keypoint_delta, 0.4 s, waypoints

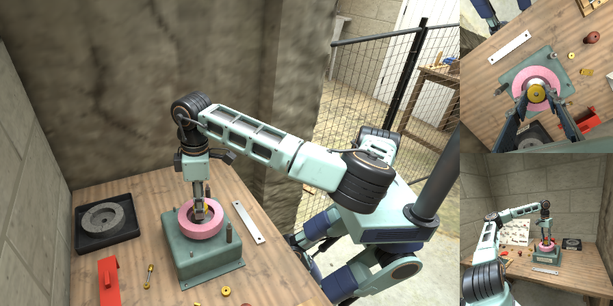R -80 543 529, 0 100 0, 10 0 -99, 41. Base. Camera 1527, 0 58 82, 100 0 0

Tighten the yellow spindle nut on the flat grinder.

R500500500504499487499499513 B500500500
